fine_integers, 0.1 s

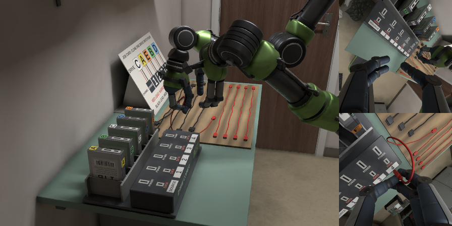R 567 12 184, -19 -26 -95, -51 -80 32, 0, tips 0 0 140, 12 13 149, -12 -11 139. L 470 214 318, 26 -31 -91, 53 -74 40, 23, tips 0 20 143, 12 -20 145, -12 -21 145. Base. Camera 315 1092 690, 25 -87 -43, -96 -26 -2
56672,1174,18358,27152,-7948,-1652,0,0,-23,13986,1151,1257,14881,-1152,-1100,13927,46990,21381,31785,26116,8435,2102,2304,0,1952,14343,1151,-2030,14541,-1152,-2095,14510,0,0,0

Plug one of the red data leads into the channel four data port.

56637,1112,12683,27187,-7960,-1606,0,0,2486,12075,1152,-2504,12634,-1151,-2488,12900,46778,22110,32144,26427,8437,2417,3066,0,2500,14588,1151,-2388,14676,-1152,-2435,14682,6,5,2
